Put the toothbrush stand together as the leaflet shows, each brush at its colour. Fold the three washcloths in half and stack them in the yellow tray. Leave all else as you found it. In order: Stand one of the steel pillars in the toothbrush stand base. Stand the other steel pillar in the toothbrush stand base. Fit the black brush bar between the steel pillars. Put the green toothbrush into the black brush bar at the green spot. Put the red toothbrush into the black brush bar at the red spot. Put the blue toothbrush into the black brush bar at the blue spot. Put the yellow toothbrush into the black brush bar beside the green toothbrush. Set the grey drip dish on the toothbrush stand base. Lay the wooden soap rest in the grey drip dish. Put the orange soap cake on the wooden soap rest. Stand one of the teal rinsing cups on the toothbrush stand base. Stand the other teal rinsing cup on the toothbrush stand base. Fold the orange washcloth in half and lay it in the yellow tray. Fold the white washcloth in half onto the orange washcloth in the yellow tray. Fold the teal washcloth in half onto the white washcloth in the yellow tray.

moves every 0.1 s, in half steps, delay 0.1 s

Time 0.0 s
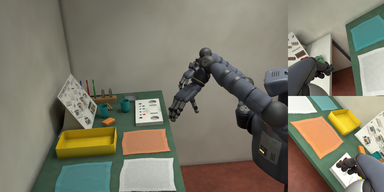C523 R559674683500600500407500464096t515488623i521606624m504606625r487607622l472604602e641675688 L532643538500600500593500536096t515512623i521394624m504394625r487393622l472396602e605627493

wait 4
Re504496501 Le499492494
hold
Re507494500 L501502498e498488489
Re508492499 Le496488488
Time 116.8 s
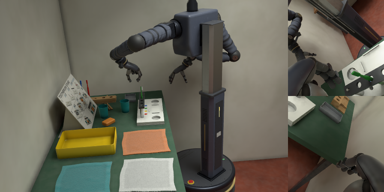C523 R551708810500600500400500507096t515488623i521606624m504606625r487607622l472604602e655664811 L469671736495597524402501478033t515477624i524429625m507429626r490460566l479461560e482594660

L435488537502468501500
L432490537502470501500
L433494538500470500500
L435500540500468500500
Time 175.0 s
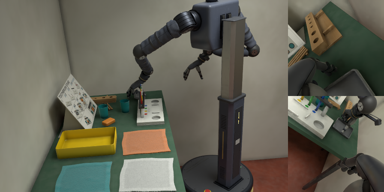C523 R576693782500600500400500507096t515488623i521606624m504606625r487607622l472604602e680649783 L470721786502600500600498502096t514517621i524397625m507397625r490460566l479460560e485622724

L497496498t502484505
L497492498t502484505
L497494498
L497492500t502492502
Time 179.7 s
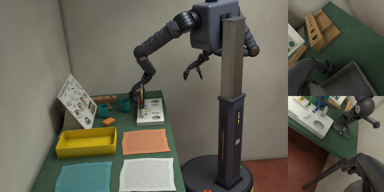C523 R576692782500600500400500507096t515488623i521606624m504606625r487607622l472604602e680649783 L474723786500600500600500501088t515504625i524402626m506401626r490460566l479460560e487624724

Lt500497500i500505500m500504500
Li500505500m500504500
Lt500498500i500505500m500505500
Lt500498499i500505500m500505500
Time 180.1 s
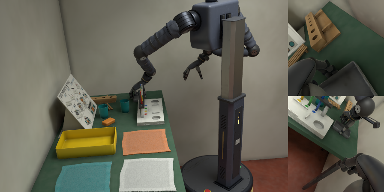C523 R576692782500600500400500507096t515488623i521606624m504606625r487607622l472604602e680649783 L474723786500600500600500501080t515502625i524408625m506406626r490460566l479460560e487624724

Lt500502500i500499500m500505500
Lt500502500m500505500
Lt500496501i500502500m500501500
Lt500489501i500506500m500501499r500499498l500500498
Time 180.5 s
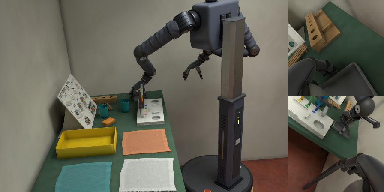C523 R576692782500600500400500507096t515488623i521606624m504606625r487607622l472604602e680649783 L474723786500600500600500501080t515504625i524408625m506411626r490460566l479460560e487624724

Lt500484501i500508500m500503499r500500497
Lt500487501m500505500r500500497l500500497
Lt501489501m500506500r500500497
Lr500500497l501500498
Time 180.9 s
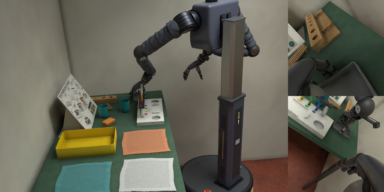C523 R576692782500600500400500507096t515488623i521606624m504606625r487607622l472604602e680649783 L474723786500600500600500501076t515500625i524410625m506409625r490460563l479460557e487624724

Lr500500497l501499498
hold
Lr500500497l500500498
hold
L502490501r500499497l500500498
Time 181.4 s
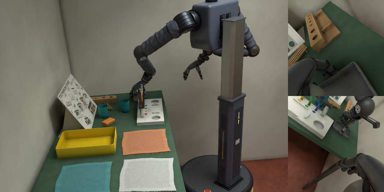C523 R576692782500600500400500507096t515488623i521606624m504606625r487607622l472604602e680649783 L474723786500600500600500501076t515500625i524410625m506410625r491460559l479460553e487624724

L502482501
L500478500
L498478499r499499499l500499499e490484497
L500478500500502500500e488484499
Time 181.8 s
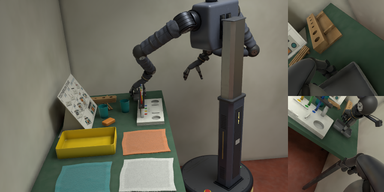C523 R576692782500600500400500507096t515488623i521606624m504606625r487607622l472604602e680649783 L474719786500600500600500501076t515500625i524410625m506410625r490459557l479459552e485621723

L502478501
L513478499500500500500i499507501r500498499l500499499
L521474498
L525474496
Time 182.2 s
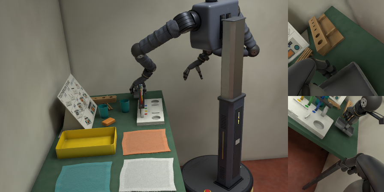C523 R575692782500600500400500507096t515488623i521606624m504606625r487607622l472604602e680649783 L476714786500600500600500501076t515500625i524410626m506410625r490457556l478458551e483619722

L528476495
L539486493
L549494490
L554498489e505506506
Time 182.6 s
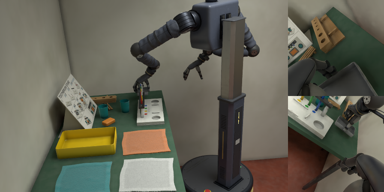C523 R575692782500600500400500507096t515488623i521606624m504606625r487607622l472604602e680649783 L485710784500600500600500501076t515500625i524410626m506410625r490457556l478458551e483619722

L554496489500502500500e506506509
L554496489e508508506
L553498484e509512504
L547500465e504512488
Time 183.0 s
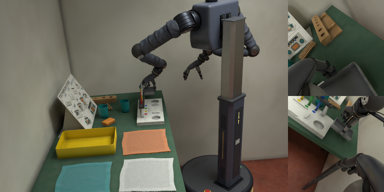C523 R576692782500600500400500507096t515488623i521606624m504606625r487607622l472604602e680649783 L495710782500600500600500500076t515500625i524410626m506410625r490457556l478458551e484620723

L543502442e498510472
L539502432e497508466
L535502429e496508465
L522504427e493504458
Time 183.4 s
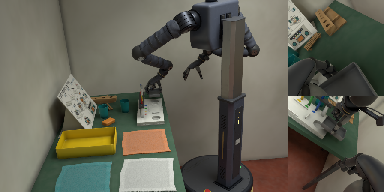C523 R576693782500600500400500507096t515488623i521606624m504606625r487607622l472604602e680649783 L505710768500600500600500500076t515501625i524410626m506410625r490457556l478458551e484623716

L509504425e490498451
L503504424e491494447
L501506422e491494447
L501506422e493492448
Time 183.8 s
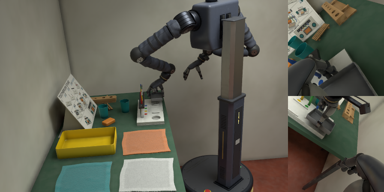C523 R576693782500600500400500507096t515488623i521606624m504606625r487607622l472604602e680649783 L506711751500600500600500500076t515500625i524410626m506410625r490457556l478458551e482622705

L501504422e495492445
L503504424e501496432
L502504425e505498430
L496504443
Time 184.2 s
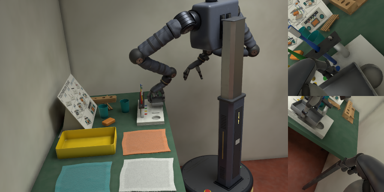C523 R576693782500600500400500507096t515488623i521606624m504606625r487607622l472604602e680649783 L507712735500600500600500500076t515500625i524410626m506410625r490457556l478458551e481621691

L495506462
L494508471e505496472
L493508473e510500465
L494508471e508498469
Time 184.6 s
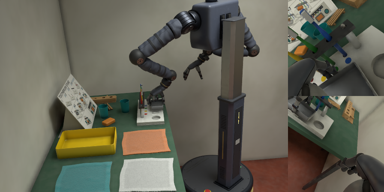C523 R575692782500600500400500507096t515488623i521606624m504606625r487607622l472604602e680649783 L506713728500600500600500500076t515501625i524410626m506410625r490457556l478458551e482620686

L494506471
L497504483t499490501
hold
hold
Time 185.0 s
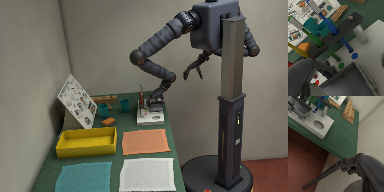C523 R576692782500600500400500507096t515488623i521606624m504606625r487607622l472604602e680649783 L505715723500600500600500500076t514501625i524410626m506410625r490457556l478458551e483619680

L499498502
hold
L498500499
L496502499t501489501i500506500
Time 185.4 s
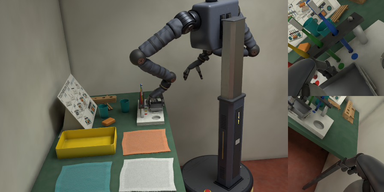C523 R576692782500600500400500507096t515488623i521606624m504606625r487607622l472604602e680649783 L505715723500600500600500500076t514501625i524410626m506410625r490457556l478458551e483619680

L493502500500498500500
L493502500
L496504499
L498508499
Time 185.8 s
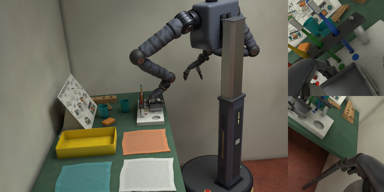C523 R576692782500600500400500507096t515488623i521606624m504606625r487607622l472604602e680649783 L503715723500600500600500501076t514501625i524411626m506410625r490457556l478458551e483618680

L498512499
L498514499
hold
Lt502488501i499504500m500504500
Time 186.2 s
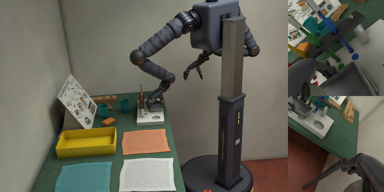C523 R576692782500600500400500507096t515488623i521606624m504606625r487607622l472604602e680649783 L503716723500600500600500501076t514502625i524411626m506411625r490457556l478458551e483619680

hold
L500508500500500500500
hold
L500504497
L498498499
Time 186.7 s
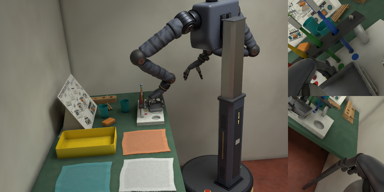C523 R576693782500600500400500507096t515488623i521606624m504606625r487607622l472604602e680649783 L503716723500600501600500501076t514502625i523411625m506410625r490457556l478458551e483619680

L497498498
L495500497500498500500
hold
L500502500
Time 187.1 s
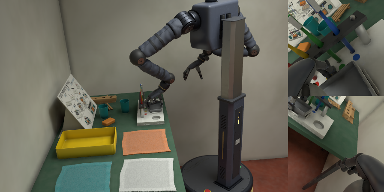C523 R576692782500600500400500507096t515488623i521606624m504606625r487607622l472604602e680649783 L502716723500600500600500501076t515501625i524410625m506410625r490457556l478458551e483619680

L500504500
L500504500
hold
hold
L500502500497500500500
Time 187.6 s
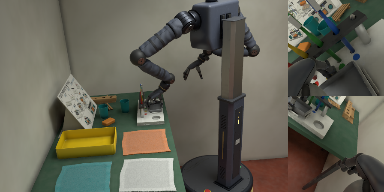C523 R576692782500600500400500507096t515488623i521606624m504606625r487607622l472604602e680649783 L502716723500600500600500501076t515501625i524410625m506410625r490457556l478458551e483619680

L500502500496500502500
L502500501495500504500
L503498500495500504500
L503498500495500504500
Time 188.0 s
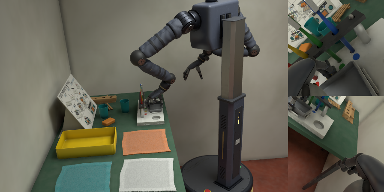C523 R576692782500600500400500507096t515488623i521606624m504606625r487607622l472604602e680649783 L503716723497600497600503501076t516501625i524410625m506410625r490457556l478458551e483620681

L502498501495502504500
L502498501
L502500501498500503500
L502502501498500503500
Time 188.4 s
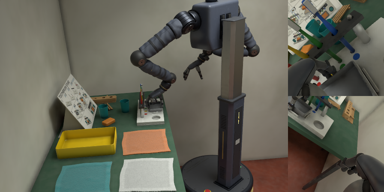C523 R576692782500600500400500507096t515488623i521606624m504606625r487607622l472604602e680649783 L503716723496600494600504500076t516501625i524410625m506410625r490457556l478458551e484621682

hold
L500504500t499489501i500506500
hold
L501504498
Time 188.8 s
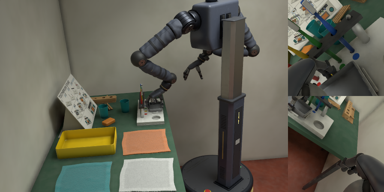C523 R576692782500600500400500507096t515488623i521606624m504606625r487607622l472604602e680649783 L503716723495600494600505500076t515501625i524410625m506410625r490457556l478458551e484622683

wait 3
L500500497
hold
hold
L500502500
hold
